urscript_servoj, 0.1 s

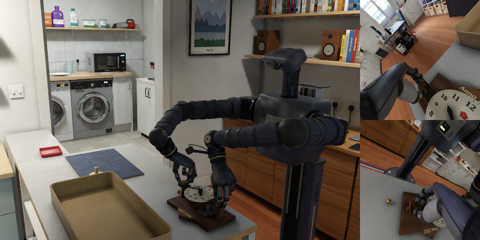R joints 90 22 -98 66 128 -98 -113, 518 -105 90, 0 1 -100, -92 39 1, 16, tips 15 30 124, 24 62 126, 6 61 125, -10 42 56, -22 42 51. L joints 101 15 -110 98 82 -106 153, 508 99 91, 1 0 -100, -29 -96 -1, 17, tips 15 -31 124, 24 -61 125, 7 -64 125, -10 -42 56, -22 -41 51. Torso joints 635. Base. Camera 1219 914 666, -54 -81 -25, -83 55 1
servoj([1.5784, 0.3839, -1.7047, 1.1443, 2.2326, -1.7174, -1.9803]) # right
rq_move(211) # right
set_thumb([0.015, 0.030, 0.124]) # right
set_index([0.024, 0.062, 0.126]) # right
set_middle([0.006, 0.061, 0.125]) # right
set_ring([-0.010, 0.042, 0.056]) # right
set_little([-0.022, 0.042, 0.051]) # right
servoj([1.7675, 0.2598, -1.9113, 1.7083, 1.4299, -1.8445, 2.6760]) # left
rq_move(211) # left
set_thumb([0.015, -0.031, 0.124]) # left
set_index([0.024, -0.061, 0.125]) # left
set_middle([0.007, -0.064, 0.125]) # left
set_ring([-0.010, -0.042, 0.056]) # left
set_little([-0.022, -0.041, 0.051]) # left
set_torso([0.635])
set_base([0.000, 0.000, 0.0000])

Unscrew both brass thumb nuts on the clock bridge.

servoj([1.5806, 0.3566, -1.7135, 1.1202, 2.2111, -1.7611, -2.0457]) # right
rq_move(251) # right
set_thumb([0.018, 0.051, 0.117]) # right
set_index([0.022, 0.050, 0.121]) # right
set_middle([0.005, 0.052, 0.121]) # right
set_ring([-0.011, 0.043, 0.055]) # right
servoj([1.7801, 0.2413, -1.9338, 1.6675, 1.4950, -1.8379, 2.7252]) # left
rq_move(250) # left
set_thumb([0.017, -0.051, 0.117]) # left
set_index([0.022, -0.052, 0.122]) # left
set_middle([0.006, -0.054, 0.121]) # left
set_little([-0.021, -0.041, 0.052]) # left
set_base([0.000, 0.000, 0.0001])
